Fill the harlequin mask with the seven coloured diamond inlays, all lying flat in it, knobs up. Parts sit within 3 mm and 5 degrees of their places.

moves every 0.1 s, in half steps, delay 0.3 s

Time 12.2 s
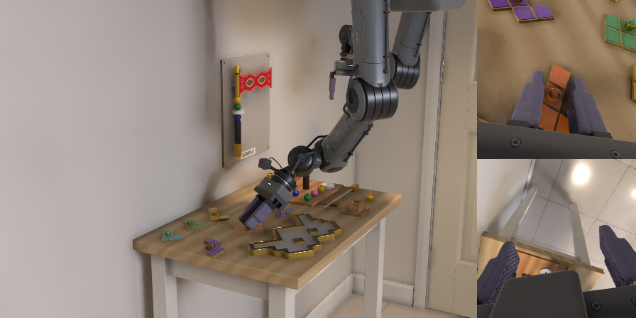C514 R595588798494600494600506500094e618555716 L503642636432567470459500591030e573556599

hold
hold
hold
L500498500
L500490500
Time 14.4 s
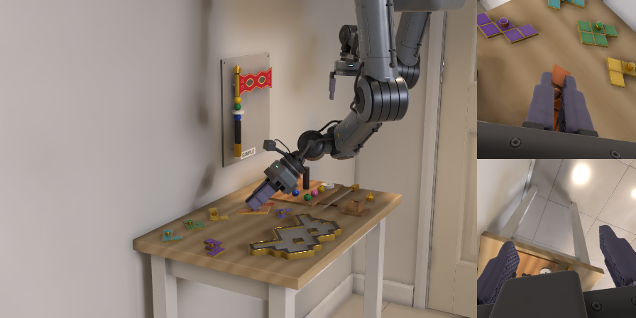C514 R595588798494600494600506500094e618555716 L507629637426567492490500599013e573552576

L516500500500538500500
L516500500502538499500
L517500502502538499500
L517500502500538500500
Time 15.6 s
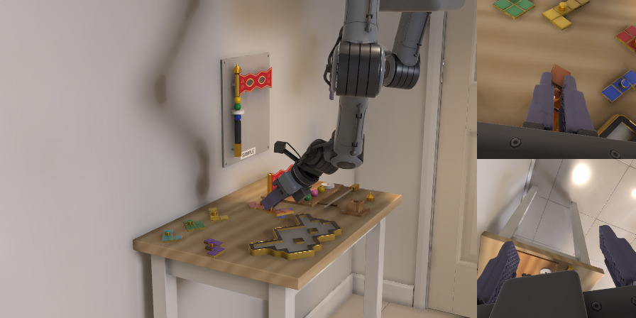C514 R595588798494600494600506500094e618555716 L519629638446567550569501573013e552533546

L519500501502538499500
L518500500500538500500
L518500500500536500500
L518500500500538500500
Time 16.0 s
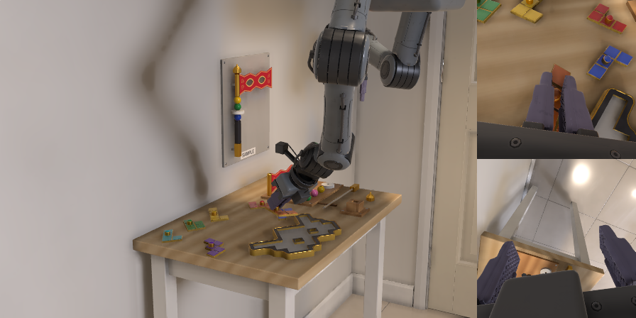C514 R595588798494600494600506500094e618555716 L523629638462567564586500551013e544527542

L521500500499538498500
L518500500500538500500
L520500499500536500500
L520500499500536500500
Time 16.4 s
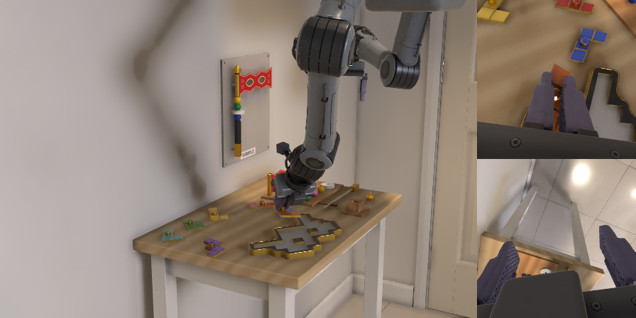C514 R594588798494600494600506500094e618555716 L527629638482567572597500524013e537523541

L520500499500538500500
L520500499500538500500
L520500499499538498500
L520500499499538498500
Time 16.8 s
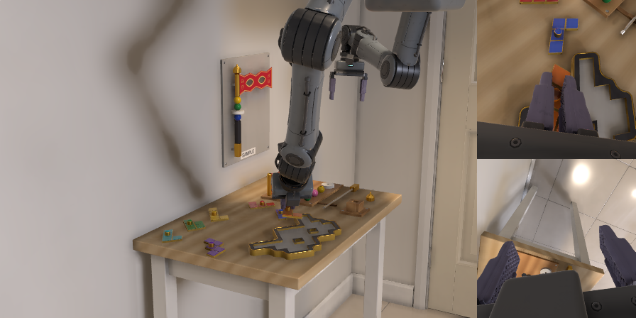C514 R595588798494600494600506500094e618555716 L532629638503567574600501496013e531520542

L517500498500538500500
L519500497500536500500
L520498499500536500500
L520500499498538501500e468500529
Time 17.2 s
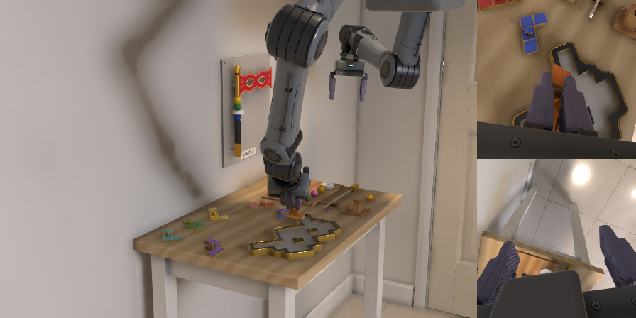C514 R594588798494600494600506500094e618555716 L536629637524567570595501467013e525519546

L521500500500538500500e448494543
R500500500 L519500501500538500500e434486555
L517502498500538500500e432480563
L518504495499536498500e435480573
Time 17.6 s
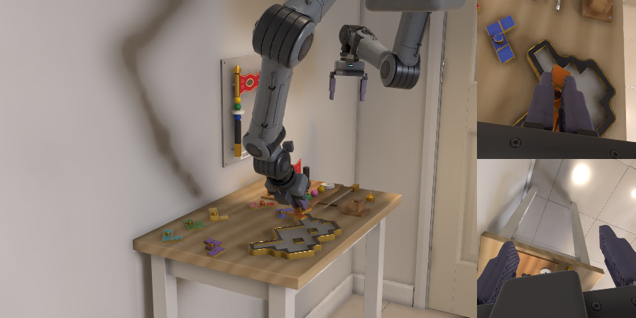C514 R595588798494600494600506500094e618555716 L541629637542567561582501442013e517519552

L518506495497536499500e440482579
L516510496498534501500e452488575
L513512495500530500500e466494568
L511514494500520500500e480500552
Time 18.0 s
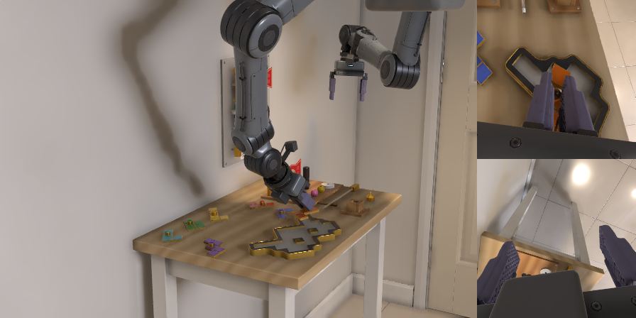C514 R595588798494600494600506500094e618554716 L544630637558567546562500422013e503515568

L505516497500512500500e490504537
L504522498
L501524502
L503520501
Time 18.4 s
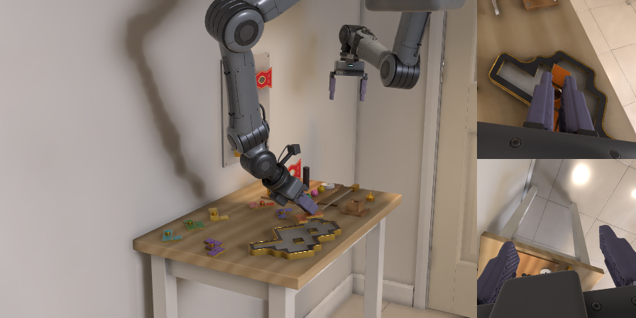C514 R595588798494600494600506500094e618555716 L546633636564567536549500413013e498515579

L500512500498500501500
L500506500
hold
hold
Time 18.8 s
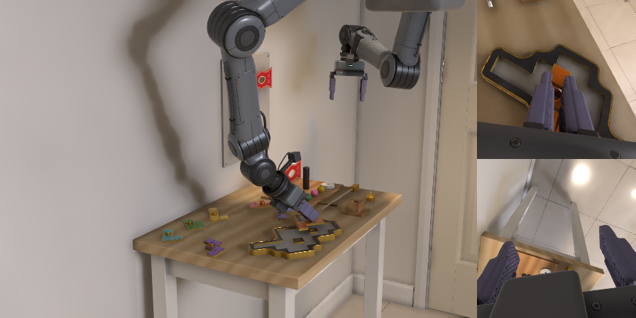C514 R595588798494600494600506500094e618555716 L547637636565568536548500412013e499518582

hold
L501500497
L502502495
L503504496
L500506500
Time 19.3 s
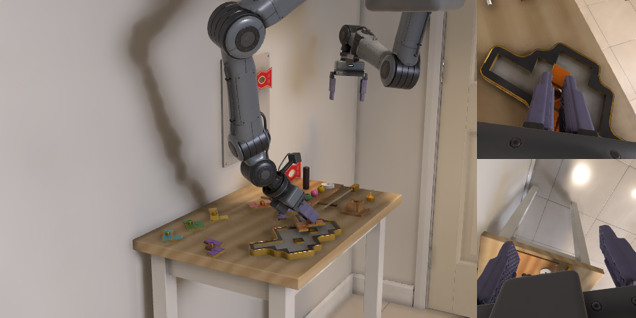C514 R595588798494600494600506500094e618555716 L547638636564568535548500412013e499518582

L500508500
L500510500
hold
hold
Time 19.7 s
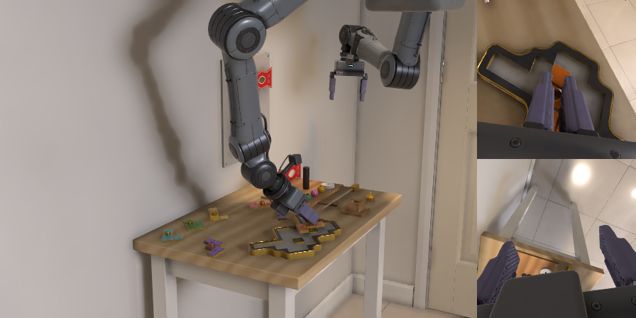C514 R595588798494600494600506500094e618555716 L547639635564568535548500412013e499519582

hold
L500500500500500500511
hold
hold
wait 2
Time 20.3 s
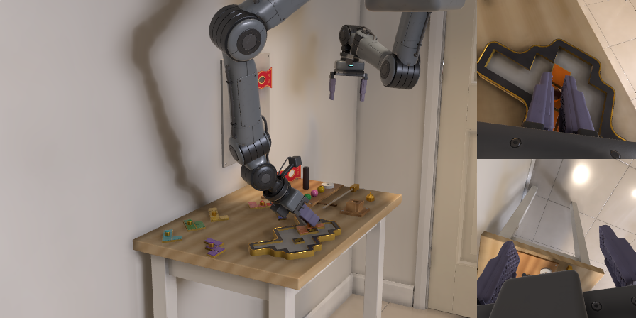C514 R595588798494600494600506500094e618555716 L547640635565568535548500412013e500519583

hold
L500494500
L500482500
L495470507500500500506
L490464519500498500500
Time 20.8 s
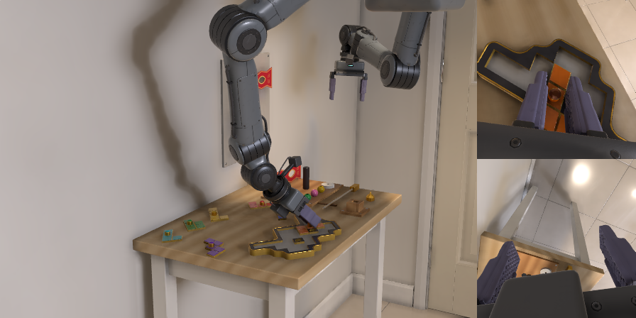C514 R595588798494600494600506500094e618555716 L547639635564568535548500412024e500519583

L478466544502496499500
L462470573502492499500
L451476592501488497500
L450482594501488497500
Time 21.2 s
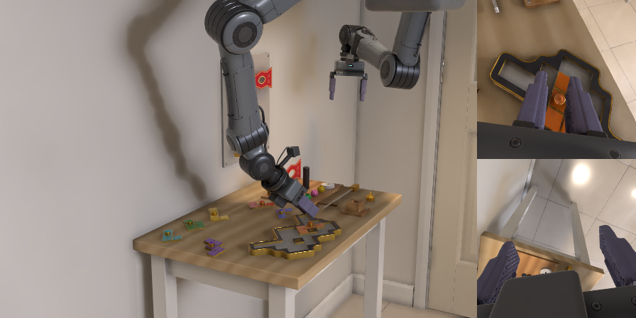C514 R595588798494600494600506500094e618555716 L544632640564568537550500413030e497515581

L450490593502488499500
L450498593502488499500
L450504593501488497500
L450508594502488499500
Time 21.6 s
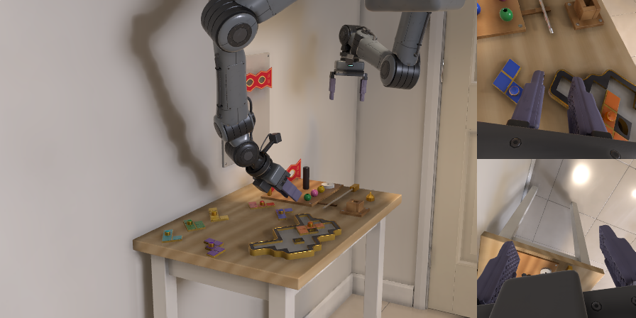C514 R595588798494600494600506500094e618555716 L533628660561567543557500418030e495515590

L457512584502490499500
L463516567500490500500
L473522548500492500500
L483524532
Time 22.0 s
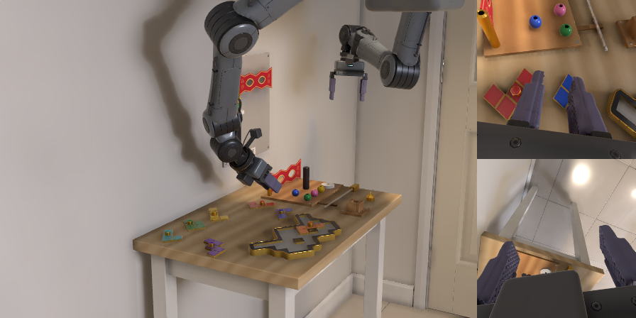C514 R595588798494600494600506500094e618555716 L522630680558565549564500423030e497520604

L491520516
hold
hold
hold
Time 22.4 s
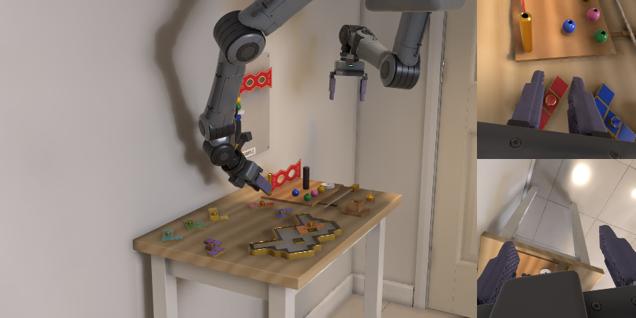C514 R595588798494600494600506500094e618555716 L518634688557565551566500425030e501524612

hold
L500512500
L502526499
L504530500
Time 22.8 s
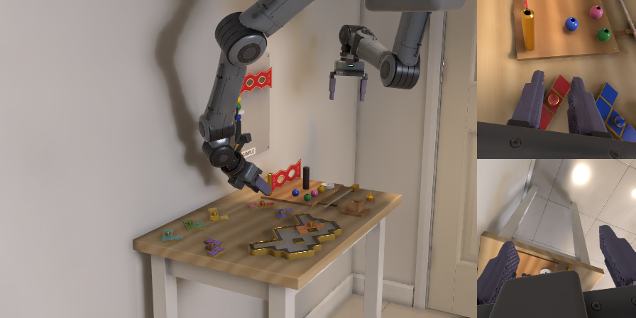C514 R595588798494600494600506500094e618555716 L518635688557565551566500425030e502524612

L503526501500498500500
L500518500
L499512498
hold
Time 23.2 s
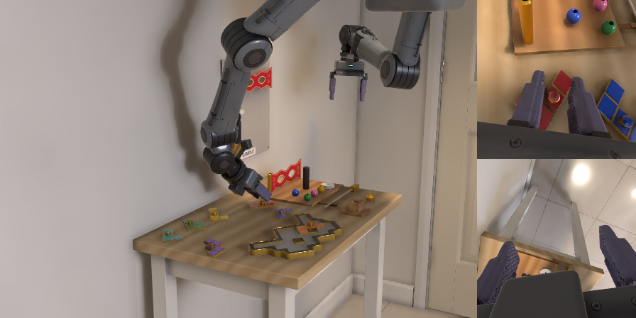C514 R595588798494600494600506500094e618555716 L518640688557565551567500426030e506528616

hold
L500500500500500500470
hold
hold
hold
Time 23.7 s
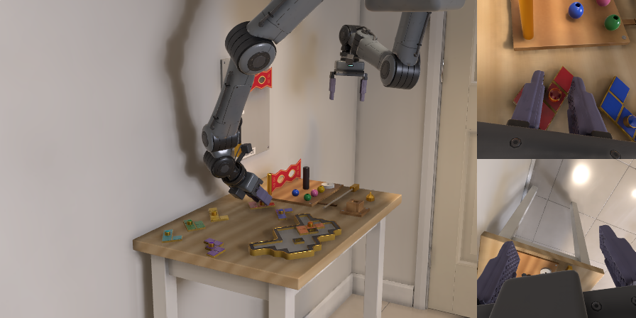C514 R595588798494600494600506500094e618555716 L518642688556565551567500426030e507529617

hold
hold
hold
L498492501
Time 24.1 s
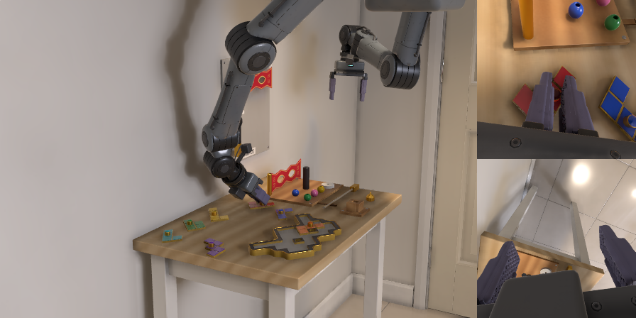C514 R595588798494600494600506500094e618555716 L518642688556565551567500426013e507529617

L500482500
L500472500
L500468500
L500474500
L500484500
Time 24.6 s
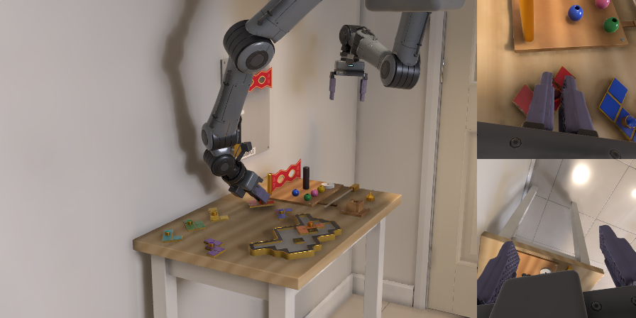C514 R595588798494600494600506500094e618555716 L518639688556565551567500426013e504527614

hold
hold
hold
L499490494500496500500
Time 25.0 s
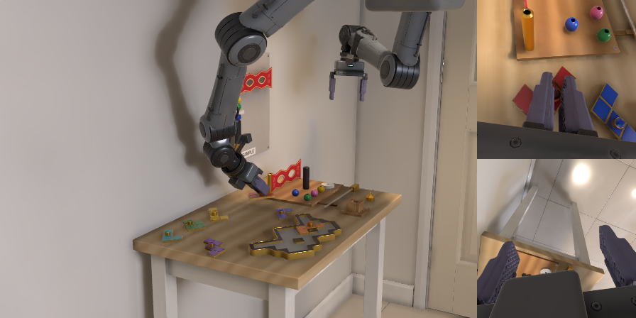C514 R595588798494600494600506500094e618555716 L518634688556565551567500426013e501524612

L499480489500488500500
L498478479500476500500
L498482471500466500500
L498488467502462499500
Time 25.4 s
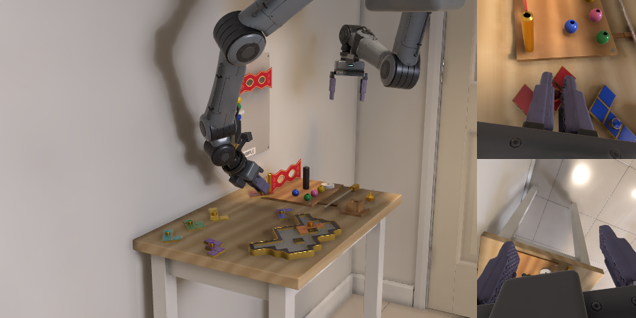C514 R595588798494600494600506500094e618555716 L518632687554565553570500429013e500523607

L498492467502462499500
L498494467500462500500
L496498466500462500500
L496500466502460499500
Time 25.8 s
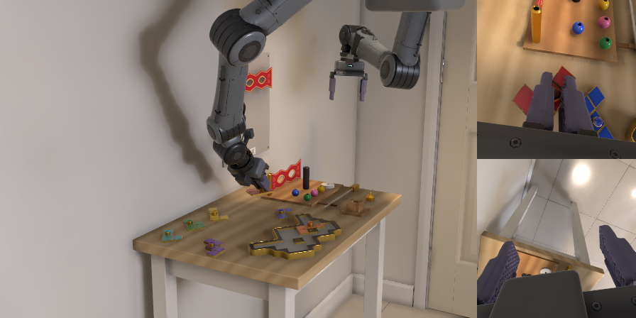C514 R595588798494600494600506500094e618555716 L518629680538565566587500450013e501522588

L498500467503460501500
L498500467500462500500
L497500465500462500500
L496500466501462502500
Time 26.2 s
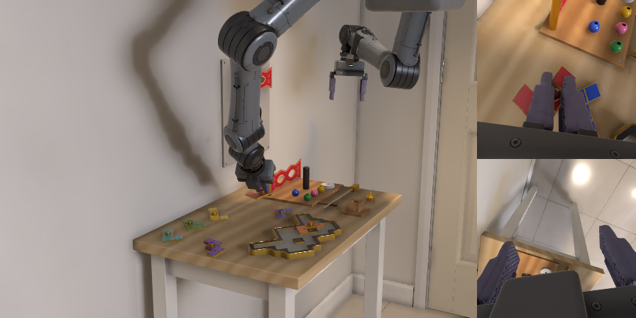C514 R595588798494600494600506500094e618555716 L517629673516565575598500478012e506524574

L499502464500462500500
L498500467500462500500
L496500466500462500500
L497500465500462500500
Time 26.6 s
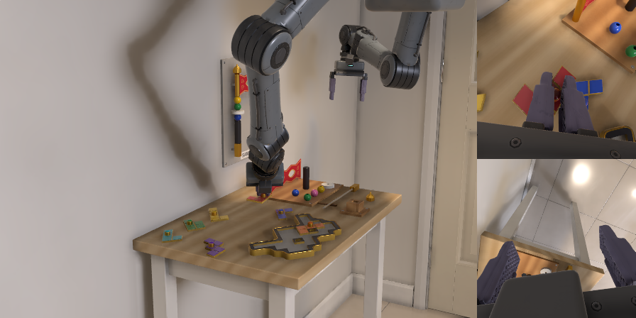C514 R595588798494600494600506500094e618555716 L516629665494565576600500507013e513525565

L497500465501462502500
L497500465501462502500
L497500465500462500500
L497500465500460500500
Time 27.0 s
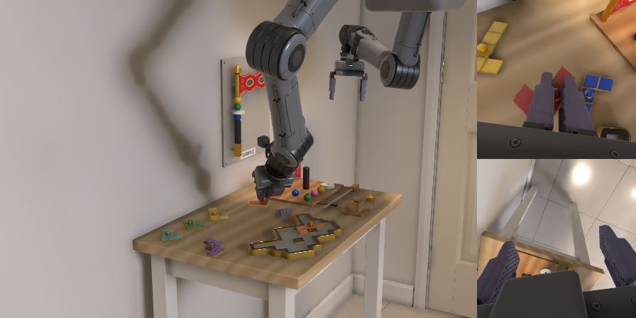C514 R595588798494600494600506500094e618555716 L516629657473565571593500536012e520528559

L497500465500460500500
L500502466500462500500
L499502464501462502500e530522505
L497500465501462502500
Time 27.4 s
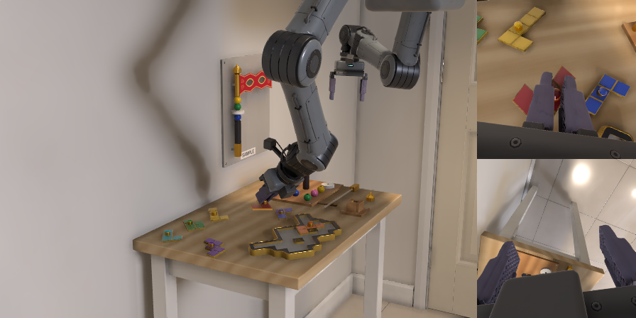C514 R595588798494600494600506500094e618555716 L515629649453565560579500562012e527532557

L497500465500462500500
L498500462500462500500
L498500462500462500500
L498500462500460500500
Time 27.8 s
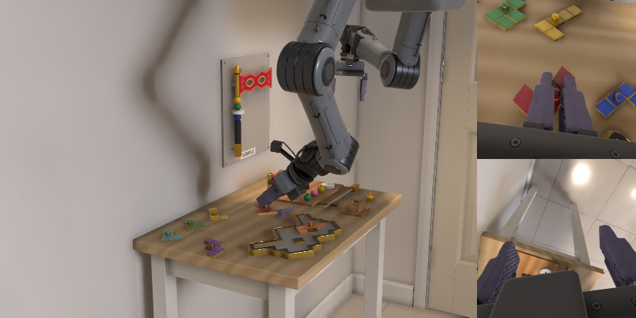C514 R595588798494600494600506500094e618555716 L515629641438565544557500582012e534536558

L499500464498460501500
L499500464498462501500
L499500464500462500500e553522510
L499500464500462500500e569522506
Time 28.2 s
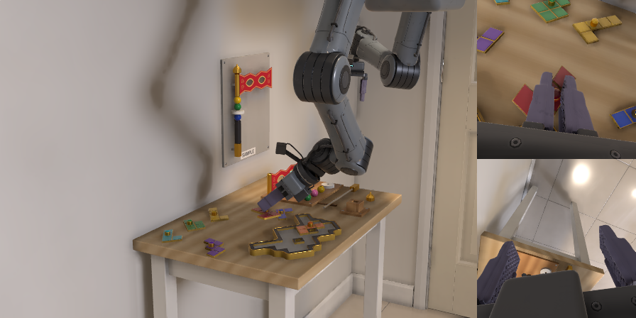C514 R595588798494600494600506500094e618555716 L514629633428565524531500595012e542541560

L501500463500462500500e573520509
L500500462501462502500e571518514
L500500462499462503500e569518520
L501500463498462501500e569516527
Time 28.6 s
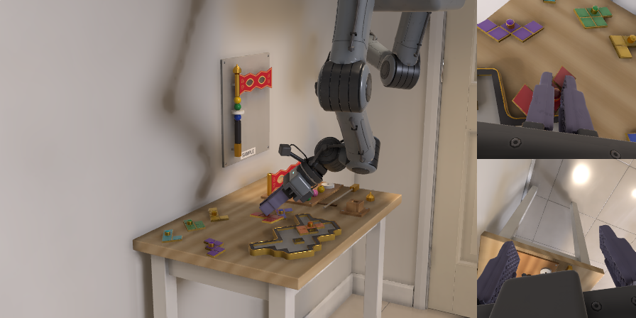C514 R595588798494600494600506500094e618555716 L514629625424565502502500600013e555546562

L499498464500462500500e568514530
L501500463500462500500e565512533
L501500463500462500500e561512542
L502502465500462500500e558510549
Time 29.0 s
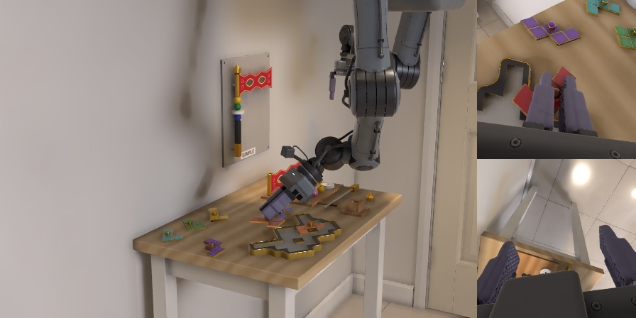C514 R595588798494600494600506500094e618554716 L514629616426565480473500596013e570549567

L502506465500462500500e551510552
L503510467500466500500e541508551
L501512472500470500500e528508548
L500512479500478500500e518506538
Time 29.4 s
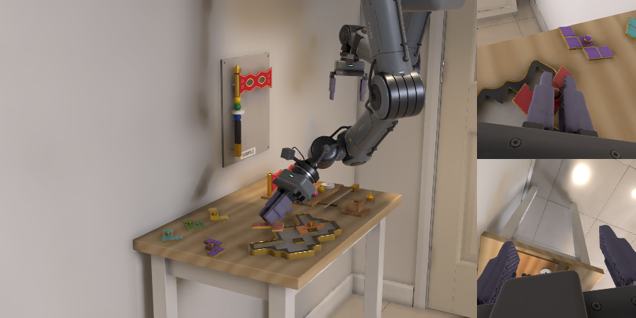C514 R595588798494600494600506500094e618554716 L515630608436565459446500584013e583551577

L499514489500488500500e512504530
L500520496e511502526
L500526500e513500525
L501520502500500500500e511500521
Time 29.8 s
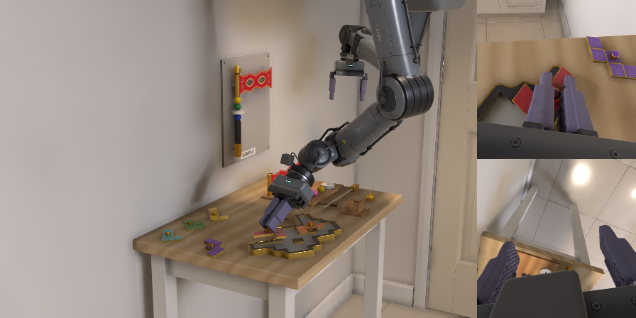C514 R595588798494600494600506500094e618555716 L515633603444565449433500574013e588552586

L498512501e508500516
hold
hold
hold
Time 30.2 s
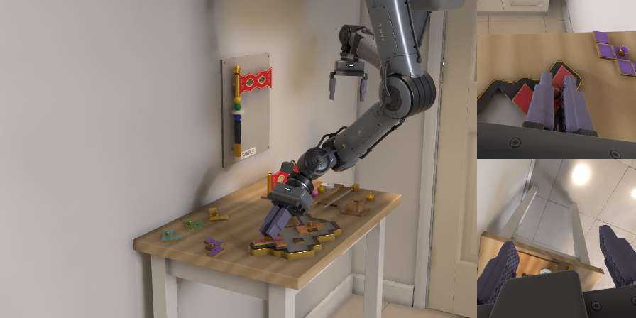C514 R595588798494600494600506500094e618554716 L515637603444565448432500574013e590552590

L502502499
Le511498508
L501504497
L500506500e509500513
L500508500
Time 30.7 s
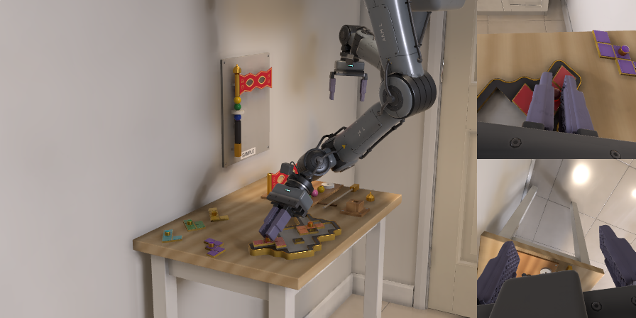C514 R595588798494600494600506500094e618554716 L515638603444565448432500574013e591552591

L503508501
L500506500
hold
hold
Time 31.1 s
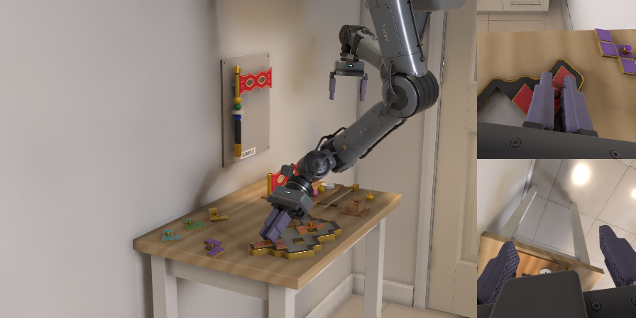C514 R595588798494600494600506500094e618554716 L515639603444565448432500574012e592552593

L500502500500500500512
hold
hold
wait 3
L497492499
